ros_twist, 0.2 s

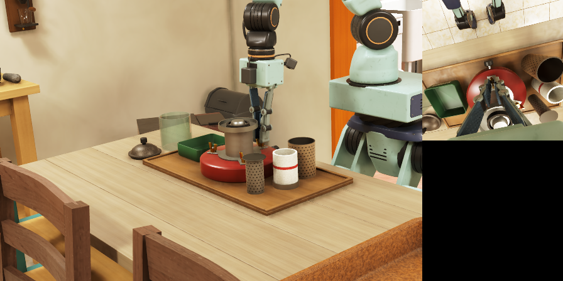R 457 5 84, 7 1 -100, -3 100 1, 11. Base. Camera 1494 1187 547, -57 -77 -29, -79 61 -7

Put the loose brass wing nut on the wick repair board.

twist: {linear: {x: -0.003, y: 0.003, z: 0.019}, angular: {x: -0.01, y: 0.01, z: 0.02}}
gripper: {position: 0.018}
cmd_vel: {linear: {x: 0.000, y: 0.000}, angular: {z: 0.00}}
